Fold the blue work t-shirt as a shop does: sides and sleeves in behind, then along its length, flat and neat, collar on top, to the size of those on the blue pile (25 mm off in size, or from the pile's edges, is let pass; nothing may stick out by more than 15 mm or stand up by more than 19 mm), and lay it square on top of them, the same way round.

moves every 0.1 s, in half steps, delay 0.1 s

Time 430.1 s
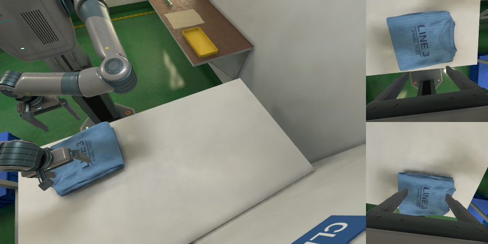C561 R393675293495599513411501455126e313597288 L367676343500600500411500455126e451603353

R451456556 L462456512496500498500
R452460554 L462460512495500497500
R452464554 L464464513
R456470549e466478496 L465470511496500498500
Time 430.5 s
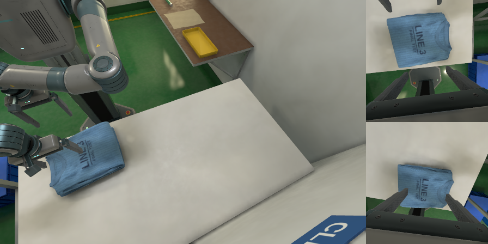C561 R385669301495599512411501455126e305594287 L361669344502600498411500454126e445599350

R461474545e474484498 L470474509496500498500
R471480534e479484498 L478482509
R480486526e491498500 L485488508
Re496502500
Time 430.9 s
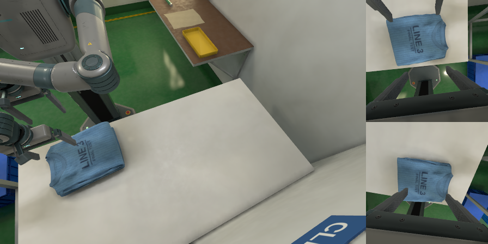C561 R379665307495599513411501455126e300591286 L356665345503600496411501454126e439596347

hold
hold
L501498503
hold
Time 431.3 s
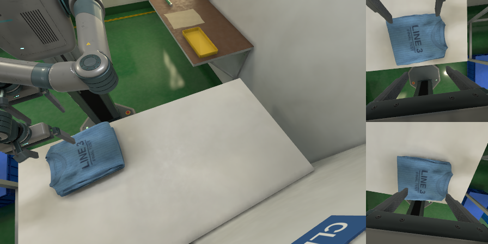C561 R378665308495599513411501455126e299591286 L355665346503600496411501454126e438596347

hold
hold
hold
R502498505
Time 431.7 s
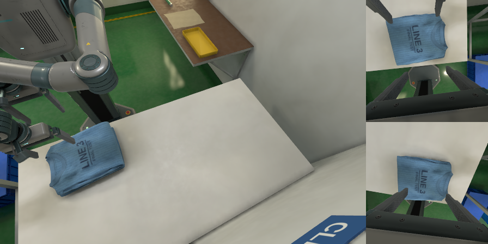C561 R378665308495599513411501455126e299591286 L355665346503600496411500454126e438596347

hold
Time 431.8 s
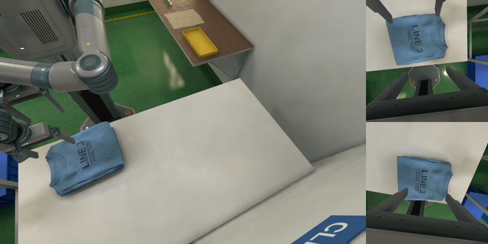C561 R378665308495599513411501455126e299591286 L355665346503600496411500454126e438596347

hold
hold
hold
hold
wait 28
done
